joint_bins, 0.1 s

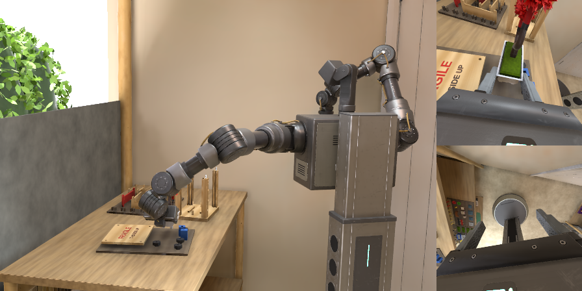R joints 148 8 -120 122 -41 39 -154, 379 -70 289, 0 0 -100, 0 -100 0, 110. L joints 82 137 -126 74 -22 74 -148, 7 701 80, 80 -32 -51, -37 -93 0, 49. Torso joints 677. Base. Camera -1728 924 618, 96 -23 -15, -22 -97 2

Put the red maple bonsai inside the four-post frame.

129 129 128 128 128 129 128 255 127 131 136 146 129 115 136 91 127 128 128 128
